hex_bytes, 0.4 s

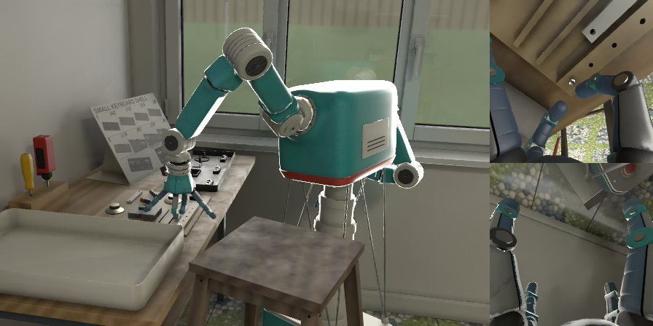R 385 738 1826, 0 100 -3, -84 2 54, 126, tips 0 -73 123, 72 0 123, 0 72 123, -72 0 123. L -163 511 1186, 0 100 0, 16 0 99, 17, tips 0 15 111, 96 0 109, 0 -15 111, -93 0 111. Base. Camera 1291, 1 29 96, 100 -3 0

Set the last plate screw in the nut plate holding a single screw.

80080080080080080000080080080080080080080080080080080080080180E8A8800800800DE3800800800800800800800800800800800800800800800
